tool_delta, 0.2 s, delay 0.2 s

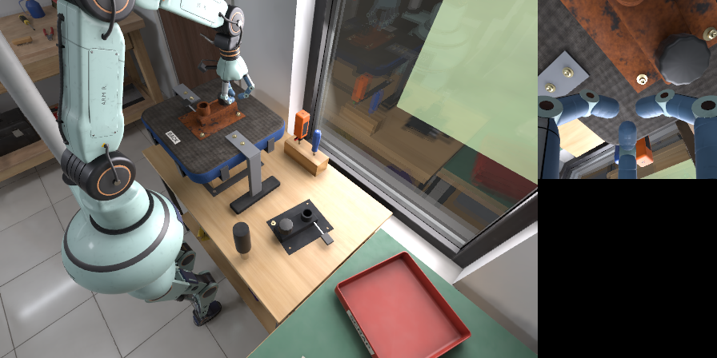R -113 583 798, 0 100 -2, 45 2 89, 19, tips 0 -18 132, 15 9 133, -15 9 133. Base. Camera 916, 0 79 61, 100 0 0

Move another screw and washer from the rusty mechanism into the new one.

R582551486500501503501t500500500i500500500m500500500 B500500500
